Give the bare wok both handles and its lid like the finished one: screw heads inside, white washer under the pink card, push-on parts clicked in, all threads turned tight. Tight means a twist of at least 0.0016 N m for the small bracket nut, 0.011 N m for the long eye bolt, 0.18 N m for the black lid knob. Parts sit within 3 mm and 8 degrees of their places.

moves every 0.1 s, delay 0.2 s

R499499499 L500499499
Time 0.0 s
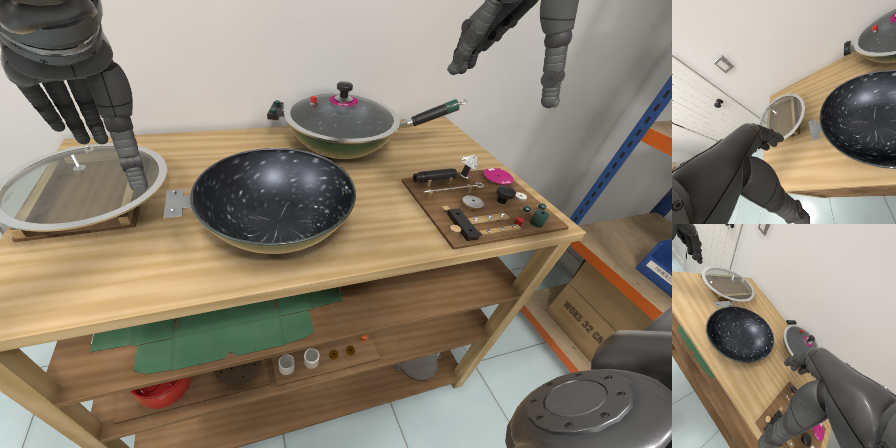C541 R548528348500600500439500579096t515488623i521606624m504606625r487607622l472604602e612534302 L447548328500600500561500421096t515512623i521394624m504394625r487393622l472396602e410518250 E462536

hold
Ri501500500r500489501l500498501
Ri502500500m501500500r500458494l502476507
Ri502500500m502500500r502437467l506446496 L499499498
Rm502500500r503451448l507440468
Rr502479458l505463455
Rl501490466
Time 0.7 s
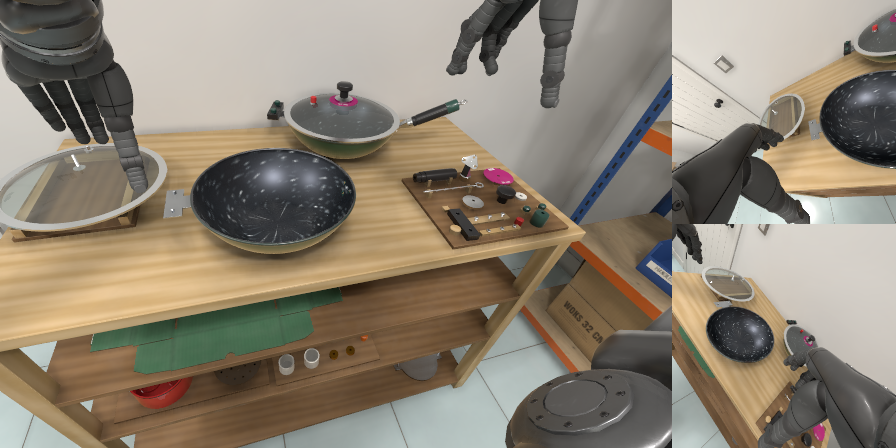C541 R548528348500600500439500579096t515488623i523605624m505606625r488560612l474575609e612534302 L447548328500600500561500421096t515512623i521394624m504394625r487393622l472396602e410518250 E462536

hold
Rr500500498l500502495
Rr500500498l500501497
Rr500500498l501500498 Li501500500r500511501l500502501
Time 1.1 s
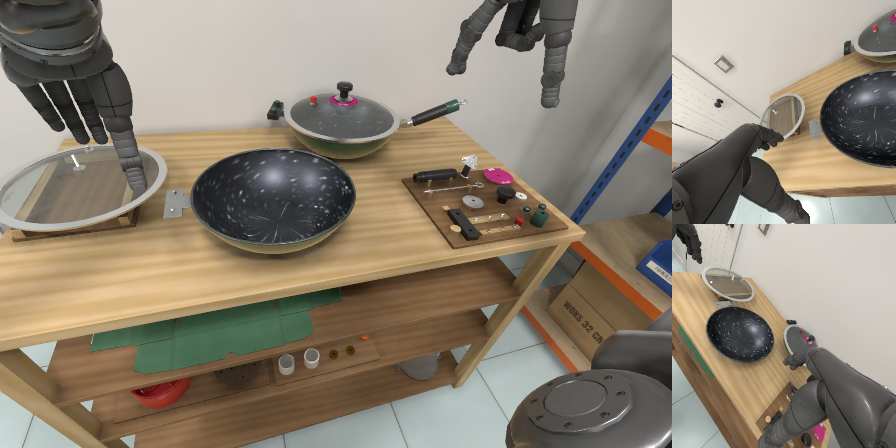C541 R548528348500600500439500579096t515488623i523606624m506606625r490539570l478538563e612534302 L447548328500600500561500421096t515512623i521394624m504394625r487393622l472396602e410518250 E462536

Rr500500498 Li502500500m501500500r500542494l502524507
Rr500500498 Li502500500m502500500r502563467l506554496
Lr503549448l507560468
Rr500501499 Ll505537455
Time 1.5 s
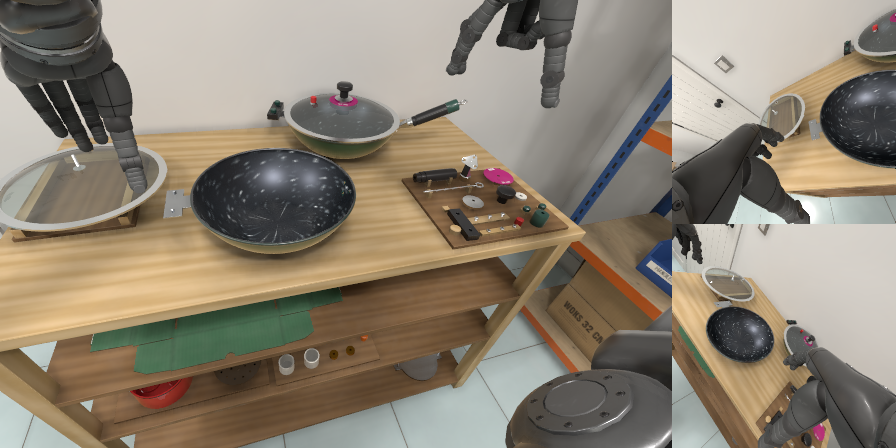C541 R548528348500600500439500579096t515488623i523606624m506606625r490539568l479539560e612534302 L447548328500600500561500421096t515512623i523395624m505394625r487425619l473412608e410518250 E462536

Ll501510466
Ll500500486
Lr500500498l500498495
R500496498 L500497499r500499496l500499497
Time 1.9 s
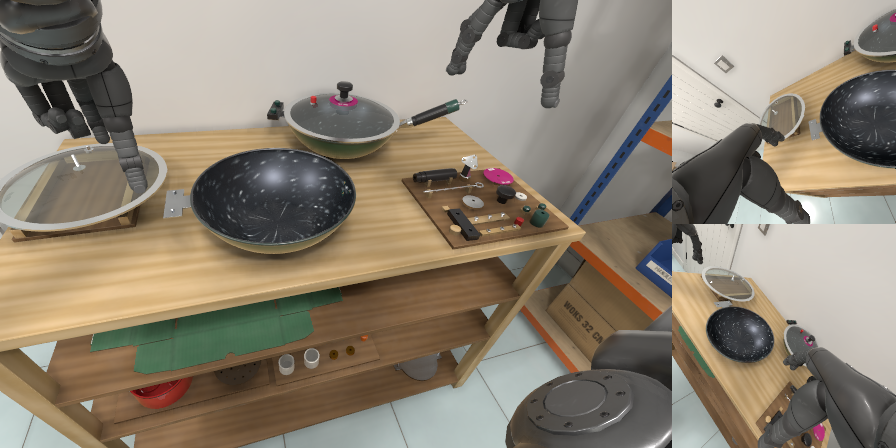C541 R548528348500600500439500579096t515488623i523606624m506606625r490540567l479539560e612534302 L447548328500600500561500421096t515512623i523394624m506394625r490460571l479462564e410518250 E462536

R501491497e502493497 L500491498e502502504
R501485497e503485495 L500484497501500500500r500500498e502500505
R500479497501500500500e504478493 L501479497r500500499e504495504
R500475498e504472491 L501475498e507492504
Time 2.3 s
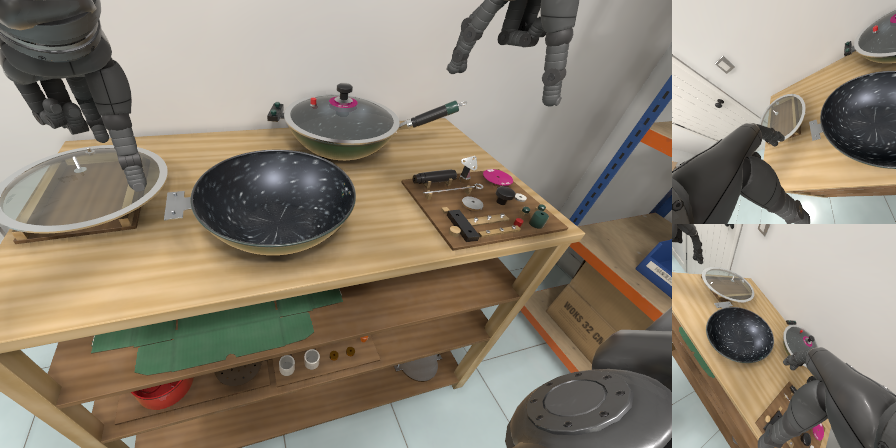C541 R549527348500600500439500579096t515488623i523606624m506606625r490540567l479539560e612533302 L447546328500600500561500421096t515512623i523394624m506394625r490460567l478461560e410519250 E462536

R500473498e503470491 L500474499e508489504
R499476499e503473494 L499477499e507488502
R499479499e503476496 L499480499e505487501
R499478500e503475495 L499478499e506485501
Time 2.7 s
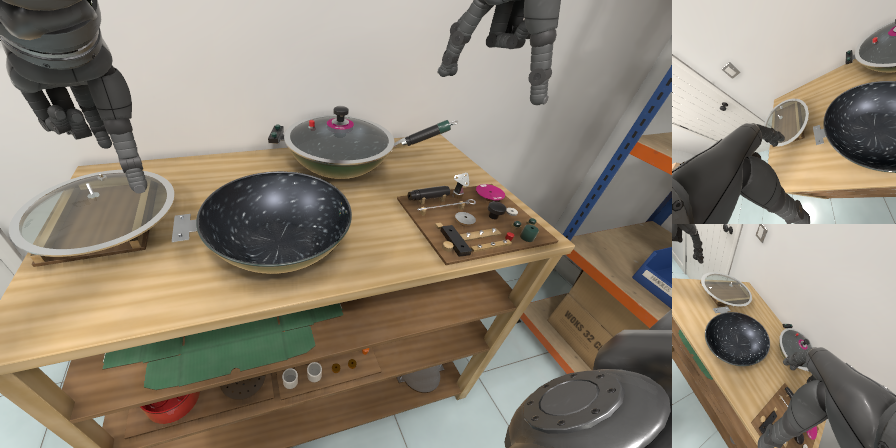C538 R547522355500600501439500579096t515488623i523606624m506606625r490540567l479539560e611527306 L445542335500600501561501421096t515512623i523394624m506394625r490460566l478461560e410522259 E462536

R499478500e502476496 L499479499e506485501
R499480499e502479497 L499481499e505486501
R498479499e502478497 L499481500e506486501
R498480499e502478497 L499481500e505486502
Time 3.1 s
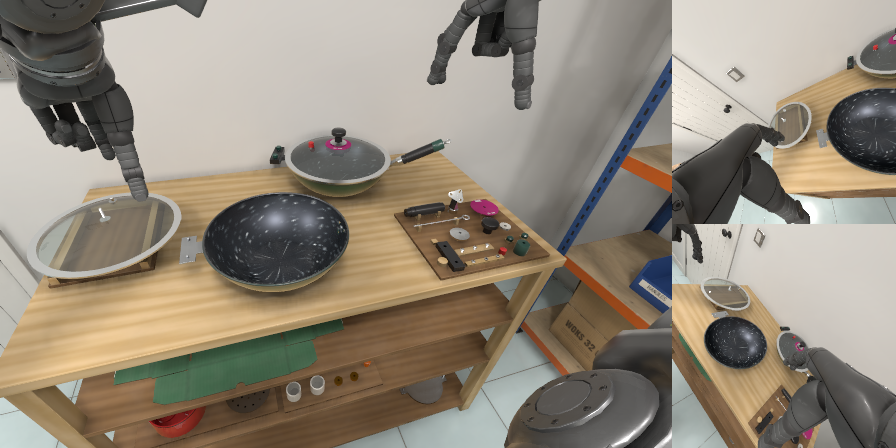C538 R545527356500600500440500580096t515488623i523606624m506606625r490540567l479539560e610529304 L443547337500600501560500420096t515512623i523394624m506394625r490460566l478461560e409530261 E462536

R499480499e502478498 L499480499e505485502
R499478500e502477498 L499478499e505485502
R498477500e501476498 L499478499e506485503
R498478500e501477498 L499479500e506486503
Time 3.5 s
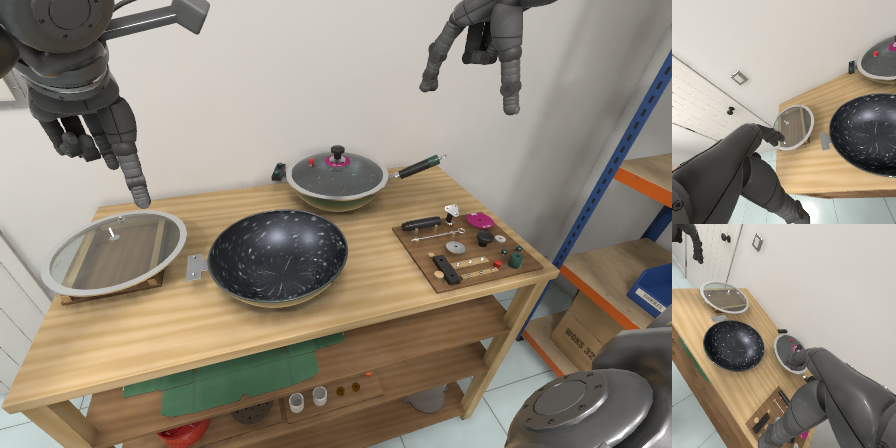C537 R540526359500600500439500579096t515488623i523606624m506606625r490540567l479539560e606526306 L438545339500600501561500421096t515512623i523394624m506394625r490460566l478461560e406531263 E462536

R499480499e501480499 L499481500e505487503
R499480499e501480500 L499481499e505488504
R499481500e501481501 L498482499e504489504
R499484500e502484502 L499485499e504492505
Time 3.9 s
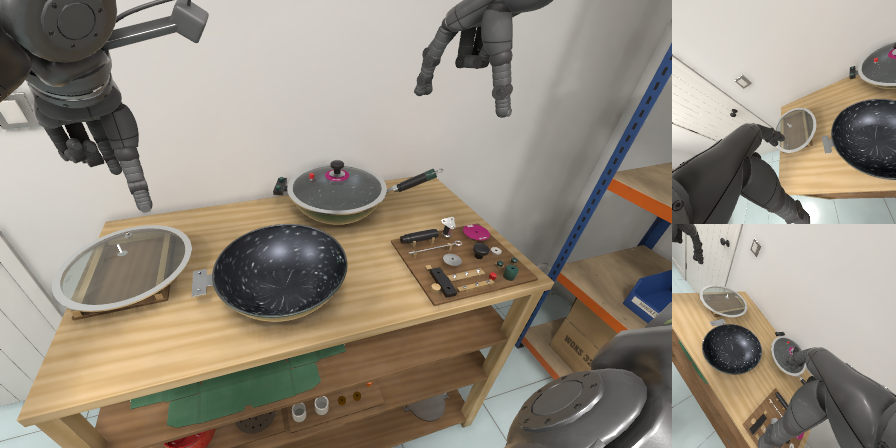C537 R538530359500600500440500580096t515488623i523606624m506606625r490540567l479539560e604529304 L437550341500600500560500420096t515512623i523394624m506394625r490460566l478461560e406538265 E462536

R499490499e501491502 L499490499e505498505
Re500498501 Le504504505
L499500499499500500500
R499497498500500500500
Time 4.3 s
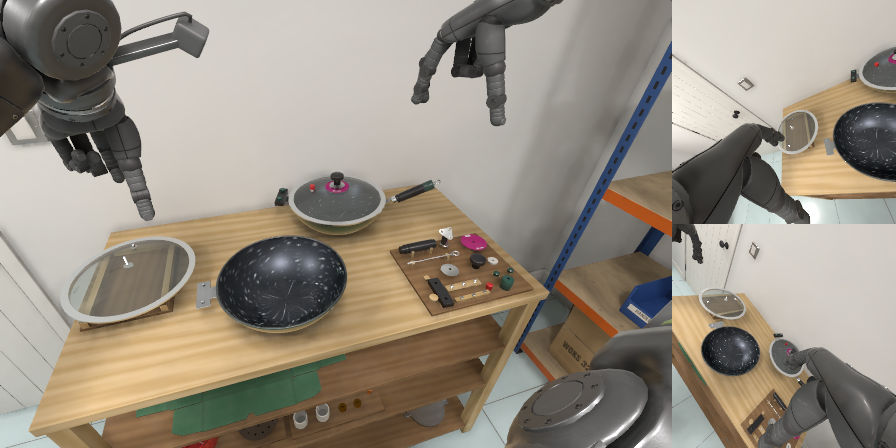C536 R540534357500600500439500579096t515488623i523606624m506606625r490540567l479539560e607531303 L438554337500600501561500421096t515512623i523394624m506394625r490460566l478461560e410544262 E462536

hold
R499498498
L499498498 B501498498
B505492491
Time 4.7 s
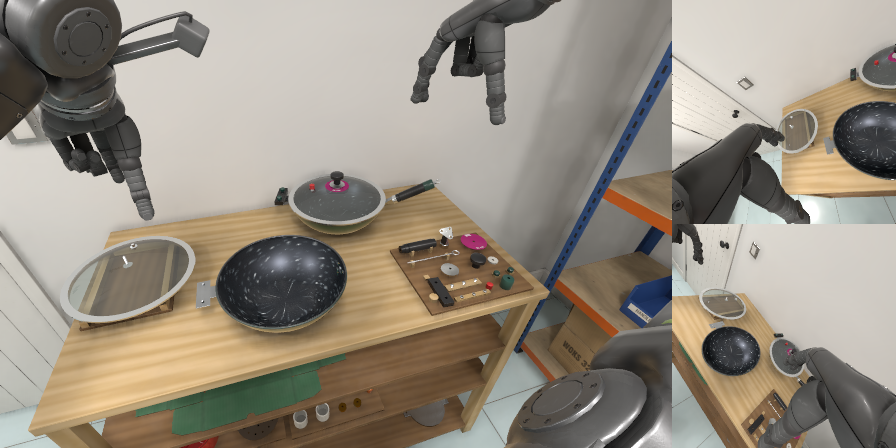C536 R540534357500600500439500579096t515488623i523606624m506606625r490540567l479539560e607530303 L438554337500600500561500421096t515512623i523394624m506394625r490460566l478461560e410545263 E462536

B511482479
B516471467
B521462458
B525454451
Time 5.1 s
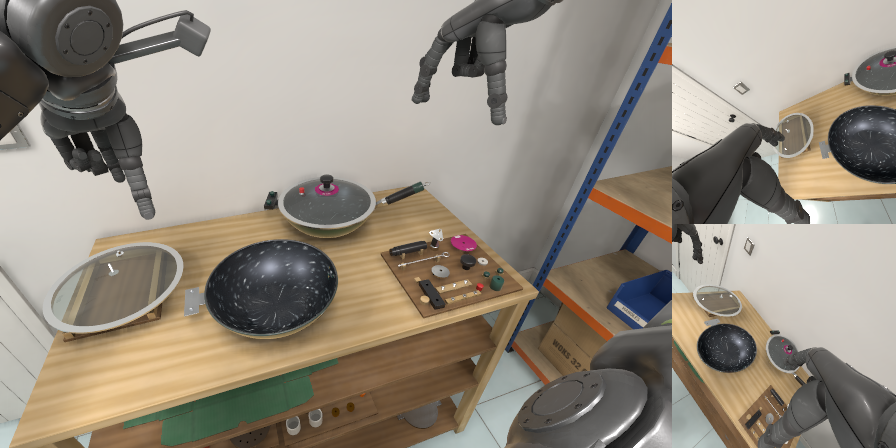C536 R545527364500600501440500580096t515488623i523606624m506606625r490540567l479539560e611526310 L443548346500600500560500420096t515512623i523394624m506394625r490460566l478461560e414539271 E462536

B527450445
B527449443
B526450444
B524454449
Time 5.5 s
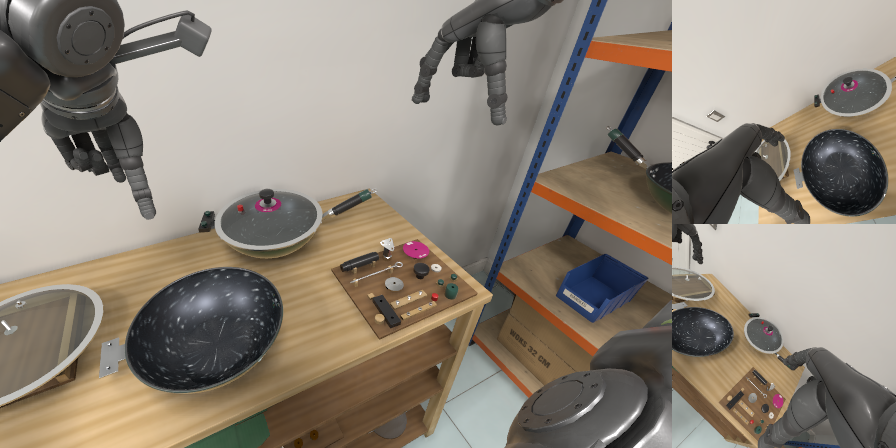C536 R544532363500600500442500581096t515488623i523606624m506606625r490540567l479539560e606529305 L442552347500600500558500419096t515512623i523394624m506394625r490460566l478461560e409542268 E462536

B521460456
B517469465
B512480477
B506490488
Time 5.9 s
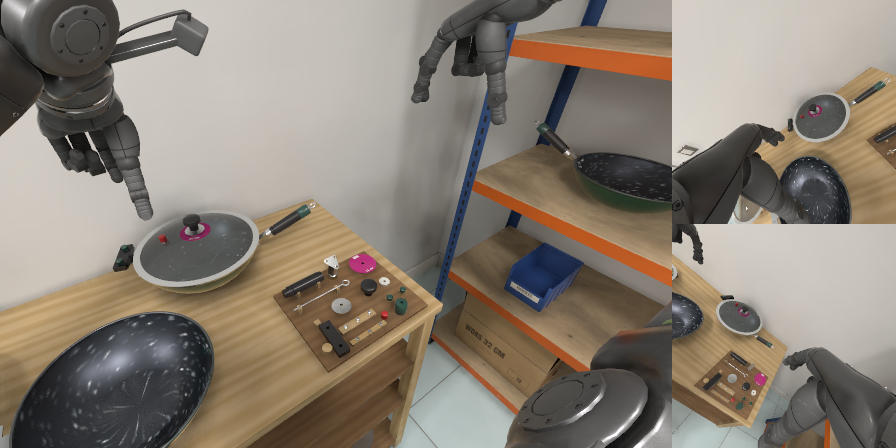C536 R541531360500600500440500580096t515488623i523606624m506606625r490540567l479539560e606528304 L439551341500600499560500420096t515512623i523394624m506394625r490460566l478461560e409542264 E462536

hold
hold
R500498498
hold
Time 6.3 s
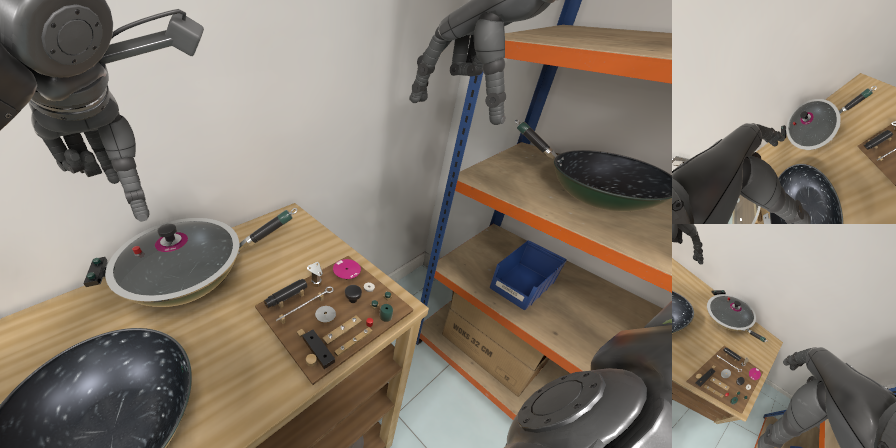C536 R535530361500600500439500579096t515488623i523606624m506606625r490540567l479539560e602526307 L433550342500600500561500421096t515512623i523394624m506394625r490460566l478461560e405541268 E462536

hold
hold
hold
hold
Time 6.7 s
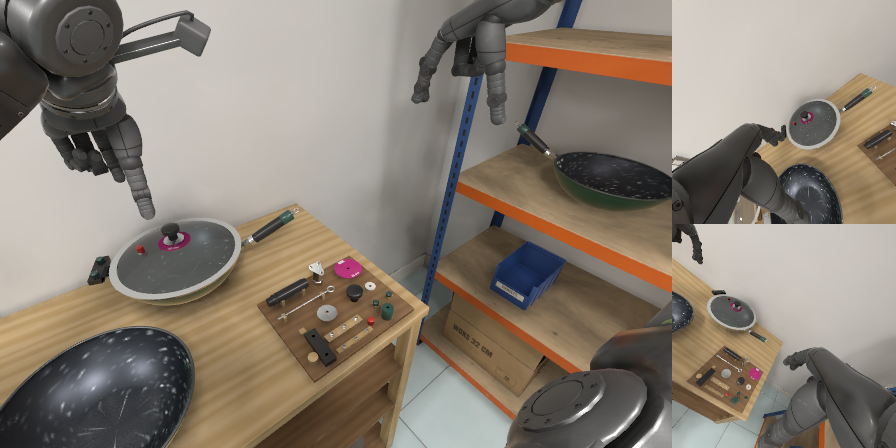C536 R541531362500600500439500579096t515488623i523606624m506606625r490540567l479539560e608528308 L439551341500600500562500421096t515512623i523394624m506394625r490460566l478461560e412542267 E462536

hold
hold
E504503
E524514
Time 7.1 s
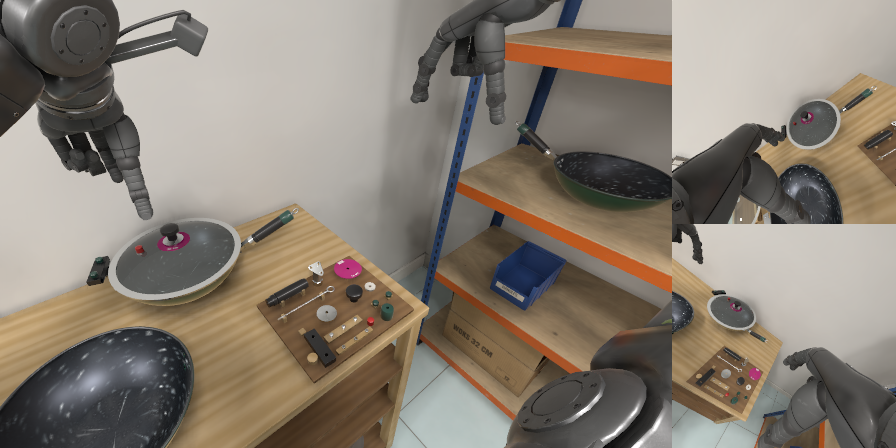C536 R540531361500600500438500579096t515488623i523606624m506606625r490540567l479539560e608528307 L438551340500600500562500421096t515512623i523394624m506394625r490460566l478461560e411542266 E462536

E554532
E583548
E595556
E585550
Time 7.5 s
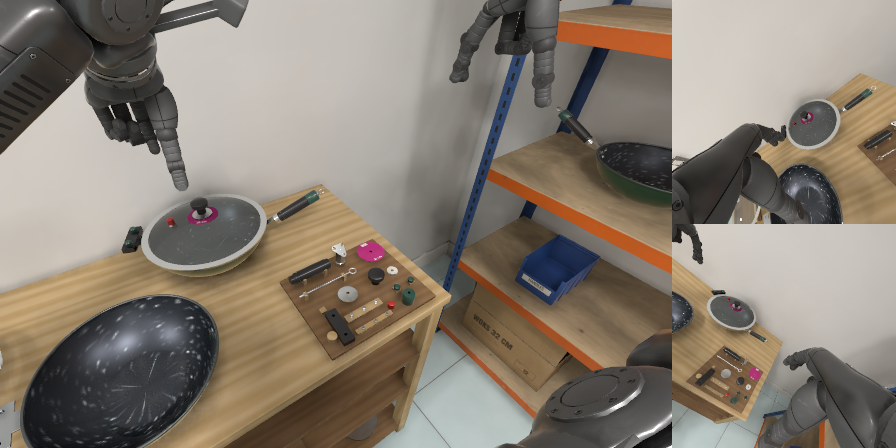C538 R551528358500600500446500584096t515488623i523606624m506606625r490540567l479539560e613525298 L448548346500600500554500416096t515512623i523394624m506394625r490460566l478461560e414539275 E470540

E556533
hold
hold
hold
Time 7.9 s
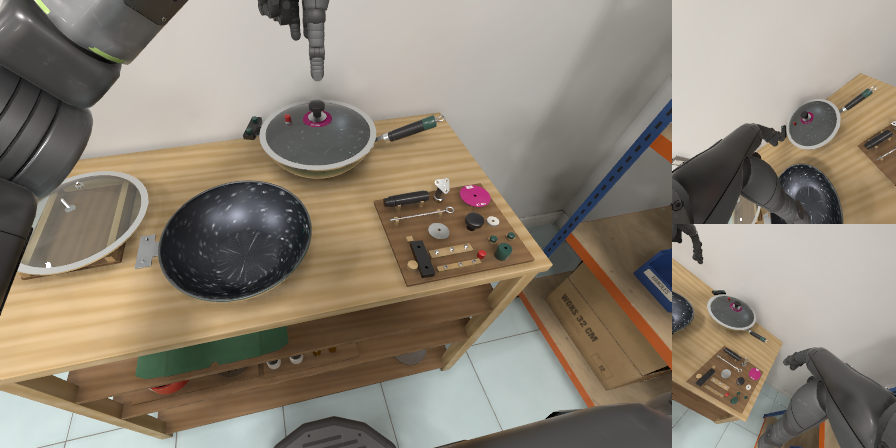C551 R593526334500600500479500598096t515488623i523606624m506606625r490540567l479539560e630523256 L492546359500600500521500402096t515512623i523394624m506394625r490460566l478461560e435537305 E489551

hold
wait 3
R500501500500499500500
R501505503500497500500
R503512506499495501500
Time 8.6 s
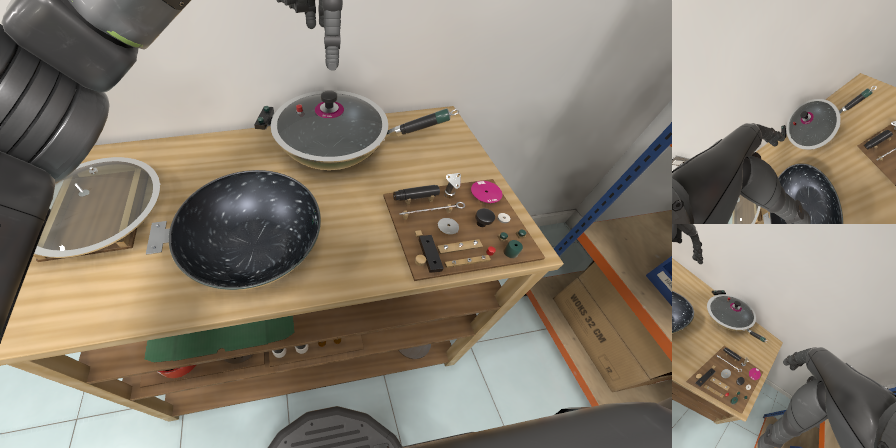C552 R596525331500600500482500598096t515488623i523606624m506606625r490540567l479539560e631522251 L497545360500600500517500402096t515512623i523394624m506394625r490460566l478461560e438536307 E490552

R505520510499492501500e505517507
R506528514499488502500e506524510
R505535518499485502500e506529514
R503544522500482502500e505535518
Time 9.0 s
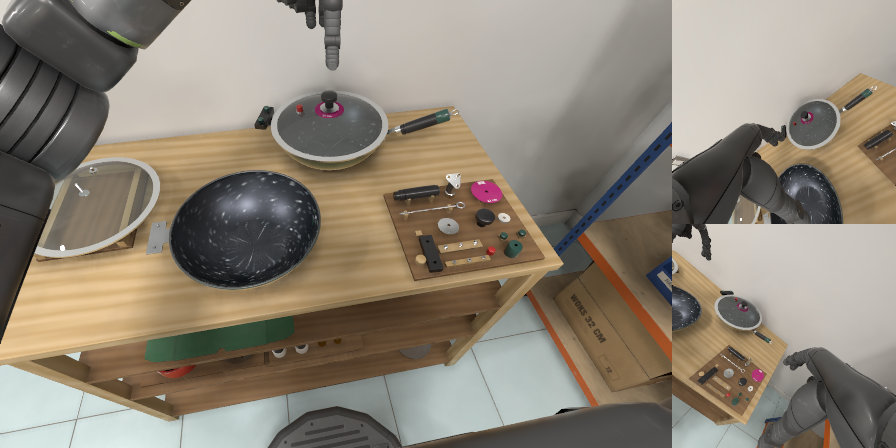C552 R599532334499600499473501596096t515488623i523606624m506606625r490540567l479539560e632527254 L497545360500600500517500402096t515512623i523394624m506394625r490460566l478461560e438536308 E490552

R499551524501479502500e503538521
R492558526502476503500
R484564528503474503500e498548527
R474570530505472503500e493546528
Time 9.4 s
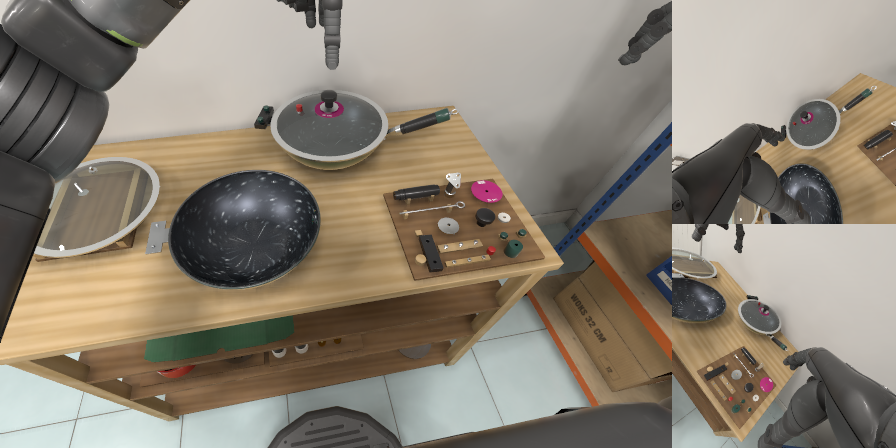C552 R599555345495600498444499583096t515488623i523606624m506606625r490540567l479539560e634545263 L497545360500600500517500402096t515512623i523394624m506394625r490460566l478461560e438536307 E490552

R463571529507470503500e488545529
R452573526509469504500e482549532
R442570523509470505500e477546533
R435564520508473506500e471545534
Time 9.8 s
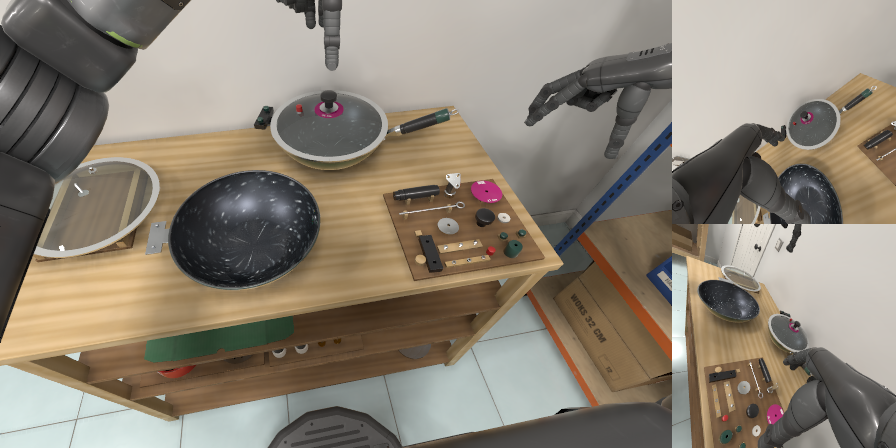C552 R587582356490600502418491556096t515488623i523606624m506606625r490540567l479539560e631560272 L497545360500600500517500402096t515512623i523394624m506394625r490460566l478461560e438536307 E490552

R430553517506477508500e466540536
R428541515503482509500e463533534
R426532512500486508500e460527534
R426525508499488507500e458521533
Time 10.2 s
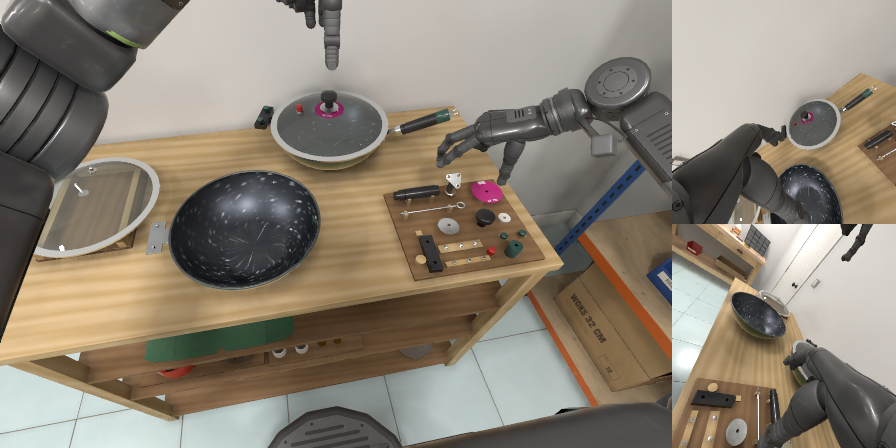C552 R559607365478597506405478521096t515488623i523606624m506606625r490540567l479539560e619579287 L497545360500600500517500402096t515512623i523394624m506394625r490460566l478461560e438536307 E490552

R427520504499488506500e458516531
R430514501500488505500e458511528
R436510497500488503500e460508524
R441507495501489502500e462505521
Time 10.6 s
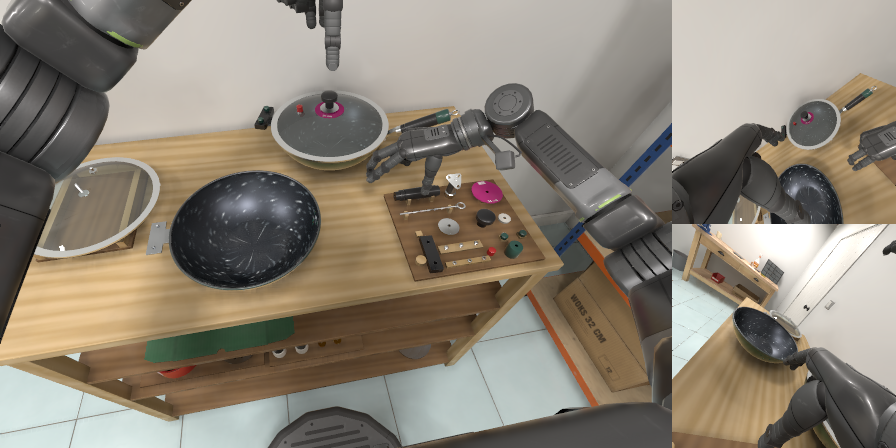C551 R529617374469595499405469503096t515488623i523606624m506606625r490540567l479539560e603587307 L498544366500600500518500402096t515512623i523394624m506394625r490460566l478461560e439535313 E490552

R450506494501491501500e468502517
R458503494501492501500e473499513
R467501494501494501500e478499510
R477500495501496501500e484500507
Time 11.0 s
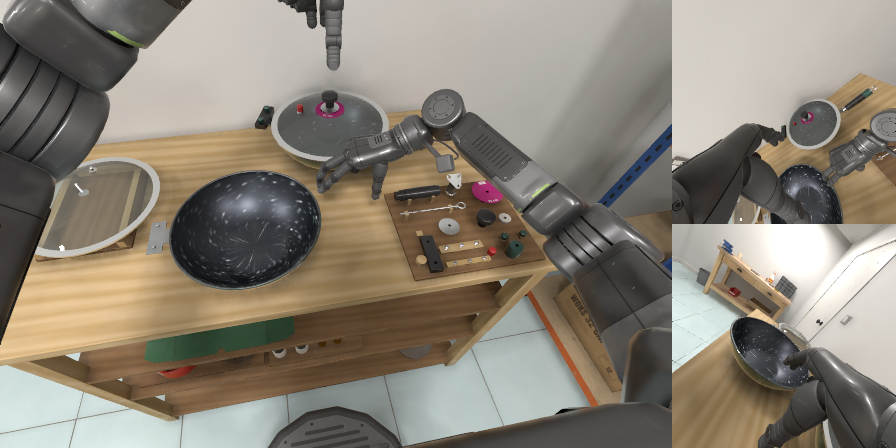C551 R506620372467594494407466489096t515488623i523606624m506606625r490540567l479539560e587589316 L498544365500600500518500402096t515512623i523394624m506394625r490460566l478461560e440534312 E490552

R486500496501497500500
R494499498
hold
hold
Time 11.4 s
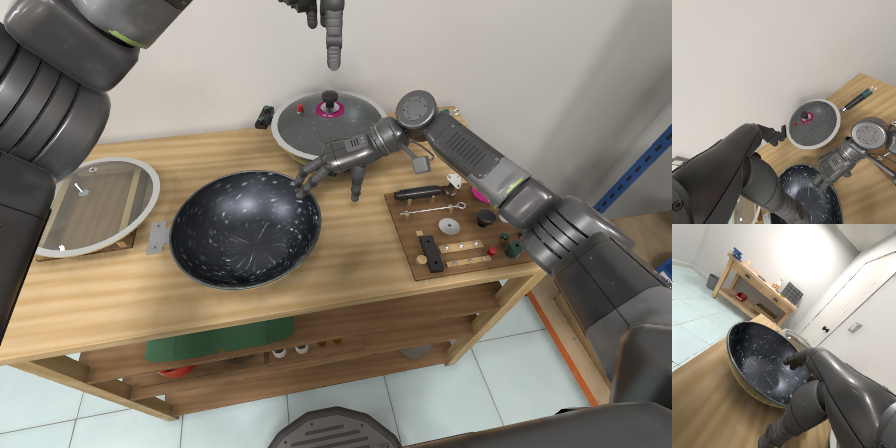C551 R498621371466594493408466483096t515488623i523606624m506606625r490540567l479539560e580589319 L498544365500600500518500402096t515512623i523394624m506394625r490460566l478461560e440534312 E490552

hold
hold
R499498498
hold
R499498498
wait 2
R498502498t500502501i500495501m500498500
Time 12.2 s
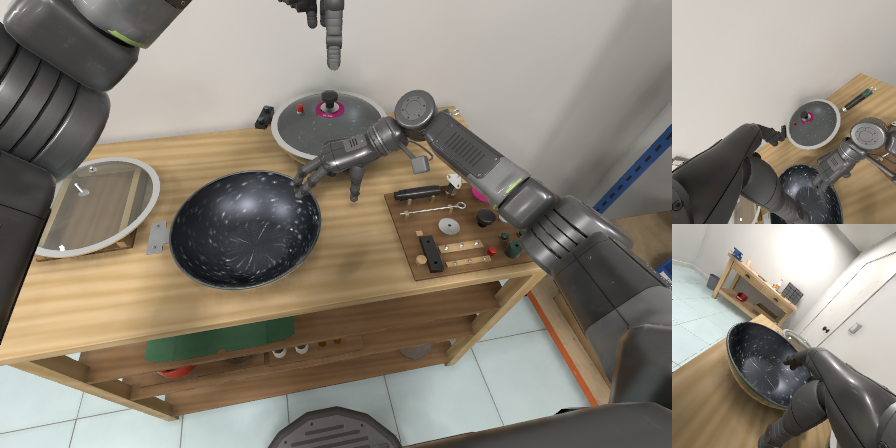C551 R497620370466594493408466483096t515488623i523606624m506606625r490540567l479539560e580589319 L498544365500600500518500402096t515512623i523394624m506394625r490460566l478461560e440534313 E490552

R497506498t500507501i500489501m500492500
R495511498t500511501i500486501m500488500
R494514498t500512501i501488500m500488500
R493516497t500512500i501489500m500488500
R493516497t500512500i500489500m500488500
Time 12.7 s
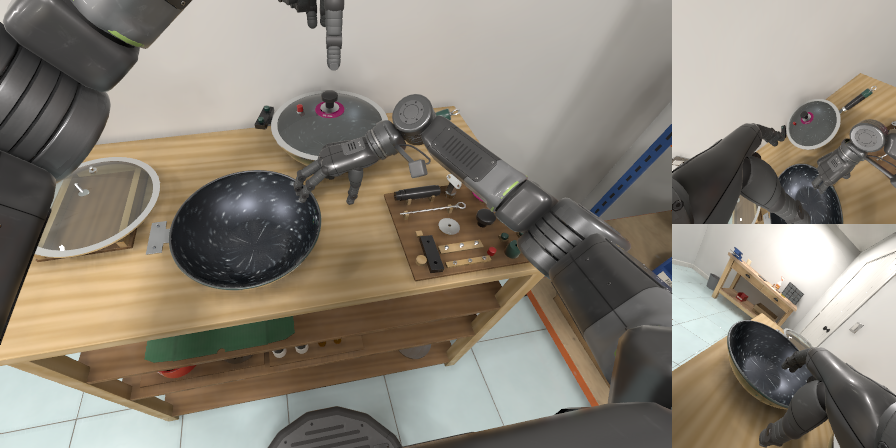C551 R496623370466594493408466483087t515495624i523594626m506598625r490540567l479539560e579590319 L498544365500600500518500402096t515512623i523394624m506394625r490460566l478461560e440534313 E490552

R493515497t500512500i500489500m500488500
R494515497t500512500i500488500m500488500
R495513498t500510500i500488500m500488500
R496509498t500510500i500494500m500488500
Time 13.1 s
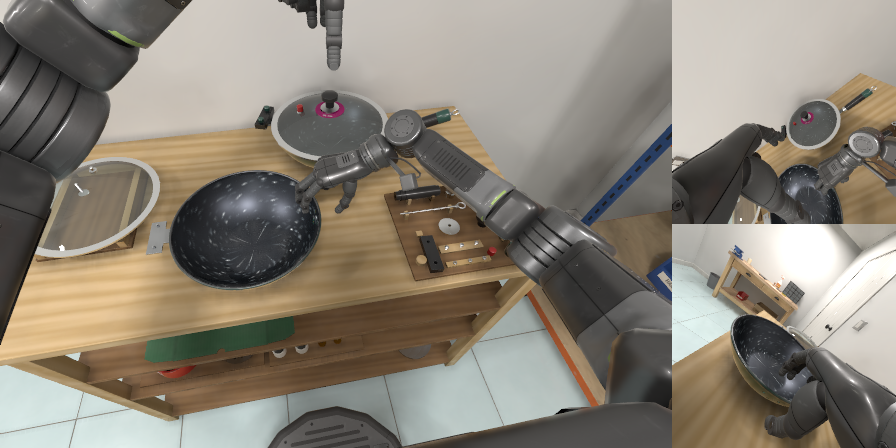C551 R494630369466594493408466483056t515510625i524580626m506583625r490540567l479539560e576593318 L498544365500600500518500402096t515512623i523394624m506394625r490460566l478461560e440534313 E490552

R497503499t500509500i500496500m500495500
Rt500503500i500498500m500496500
Rt500503500
Rt500506499i499496499m500496499r500500499l500500499
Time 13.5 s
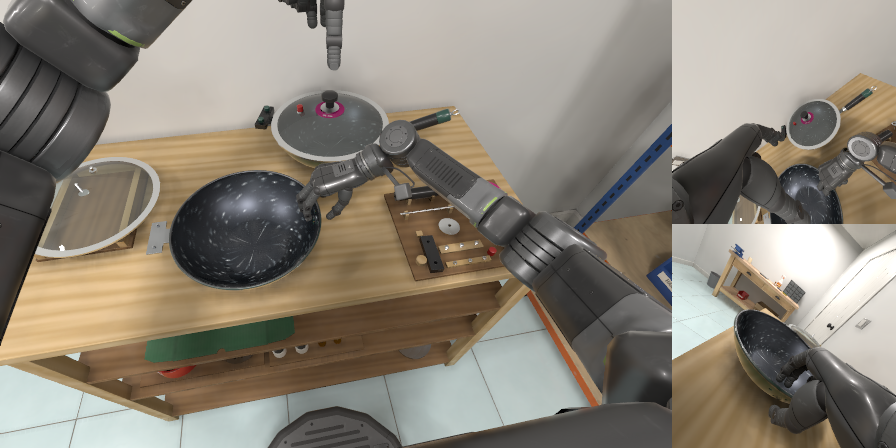C551 R492635369466594493408466483032t515523625i524569626m506569625r490540567l479539560e575595317 L498544365500600500518500402096t515512623i523394624m506394625r490460566l478461560e440534313 E490552

Rt500503500i500496500m500497500
Rt500505500i500495500m500495500
Ri500496500m500496500
Rt500504500i500494500m500495500l500500501
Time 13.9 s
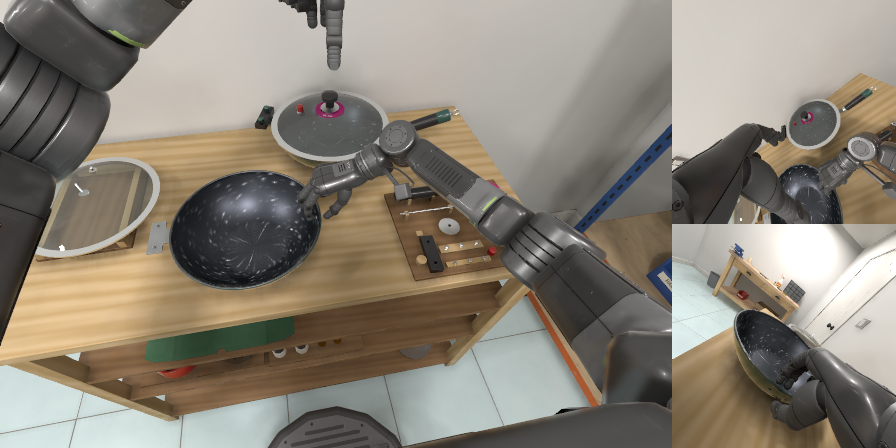C551 R492635369466594493408466483023t515528624i523565625m506566625r490540566l479539559e575595317 L498544365500600500518500402096t515512623i523394624m506394625r490460566l478461560e440534313 E490552

Rt500505500i500495500m500495500
Rt500505500i500495500m500495500
Rt500505500i500494500m500495500
Rt500505500i500494500m500495500
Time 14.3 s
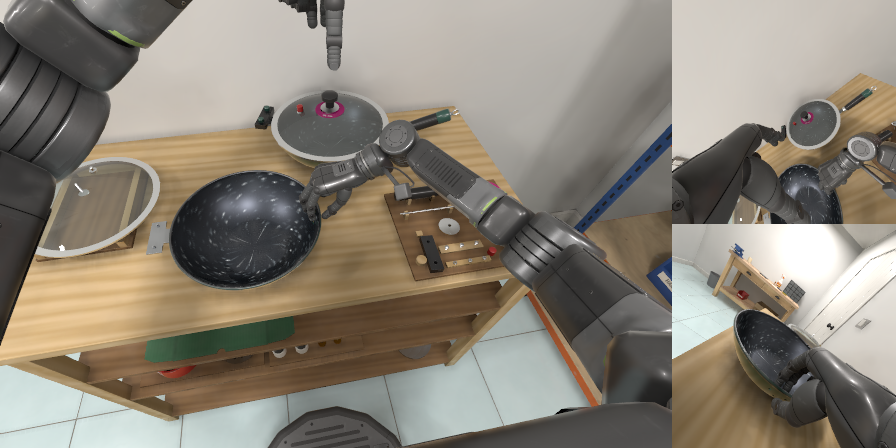C551 R492634369466594493408466483012t515532624i524559626m506560625r490540566l479539560e575595317 L498544365500600500518500402096t515512623i523394624m506394625r490460566l478461560e440534313 E490552

Rt500505500i500495500m500495500
Rt500505500i500499499m500495500
Rt500502499i499496499m500499499
Rt501513495i498492497m500495496r500500499l500501498
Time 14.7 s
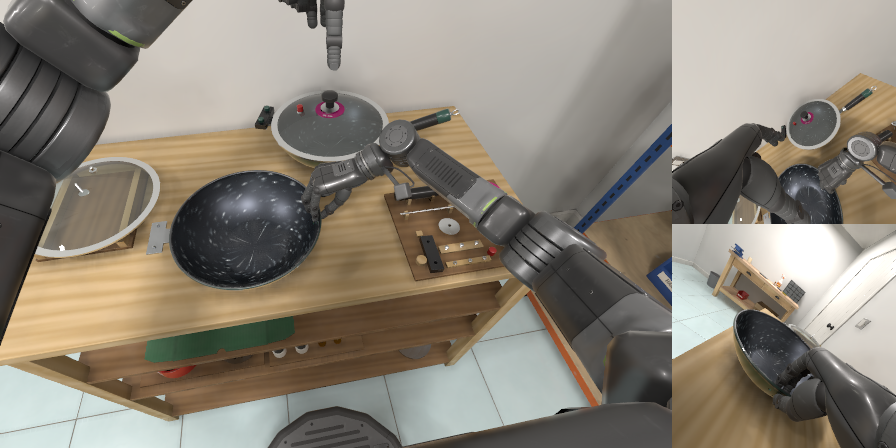C551 R492634369466594493408466483001t516538625i524554626m506554626r490540566l479539560e575594318 L498544365500600500518500402096t515512623i523394624m506394625r490460566l478461560e440534313 E490552

Rt502522490i497487495m499490494r500500497l501500497
Rt503527487i496484493m499487493l501500497
Rr500500497l501501497
Rr500500497l501501497
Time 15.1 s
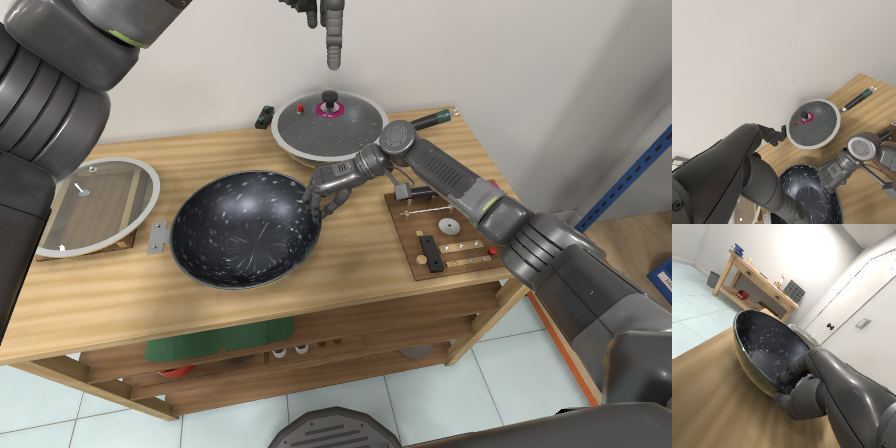C551 R492634369466594493408466483000t516540624i524552626m506553625r490540564l479539558e575595318 L498544366500600500518500402096t515512623i523394624m506394625r490460566l478461560e440534313 E490552

Rt502527487r500500497e504493503
Rr500500497l500500498e507487506
Re507485507
Rr500501497l500500498e505486507
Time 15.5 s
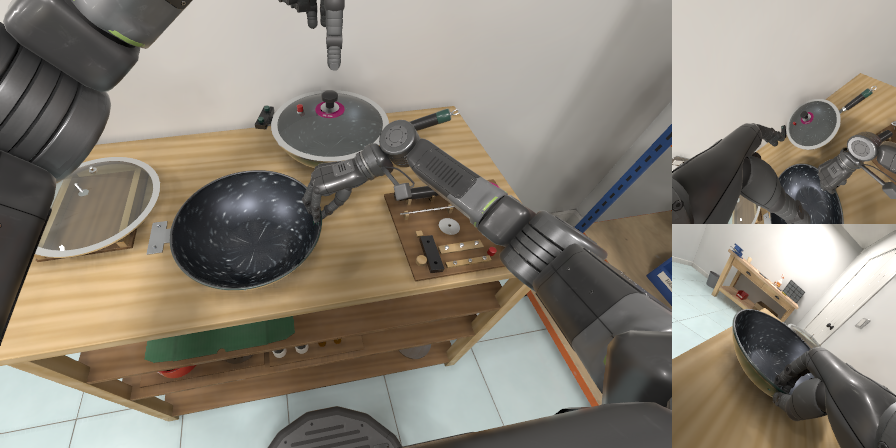C551 R492634369466594493408466483000t517540624i527551626m508552624r490540561l479540555e575594318 L498544365500600500518500402096t515512623i523394624m506394625r490460566l478461560e440534312 E490552

R500499497501501500500e508488504
R501499492501505500500e515495497
R503499485500509500500r500501499l500501499e524501490
R504500477500514500500e533502484
